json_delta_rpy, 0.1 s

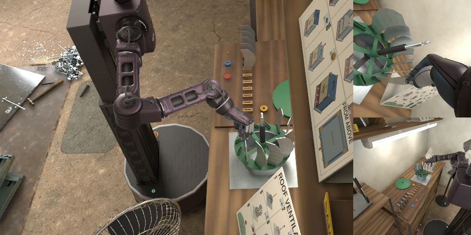R 419 -492 217, -1 -53 -85, 98 -18 10, 0, tips 13 32 105, 15 42 105, 6 38 54, -9 35 48, -18 35 44. Base. Camera 379 -1284 1356, -13 62 -77, 98 -2 -18

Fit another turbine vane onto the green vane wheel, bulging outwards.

{"arm": {"position": {"x": 0.2, "y": -0.3, "z": -2.5}, "rotation": {"roll": 0.1, "pitch": 0.2, "yaw": 0.0}}}
